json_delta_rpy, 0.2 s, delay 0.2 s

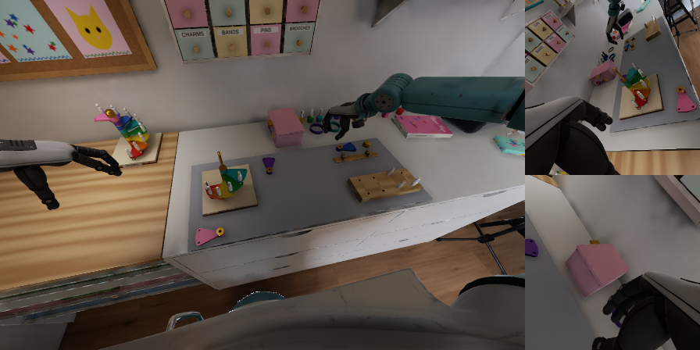R 575 -366 134, 5 -6 -100, 95 31 3, 31, tips 15 24 124, 24 70 125, 6 70 125. L 415 304 231, 0 0 -100, -58 82 0, 96, tips 15 12 123, 21 -106 124, 4 -106 125. Base. Head -12 52. Camera 130 -15 540, 60 -13 -79, -21 -98 0

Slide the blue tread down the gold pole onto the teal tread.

{"right": {"position": {"x": 8.1, "y": -24.3, "z": -22.8}, "rotation": {"roll": 0.9, "pitch": 0.9, "yaw": -2.1}, "grip": 0.33}}
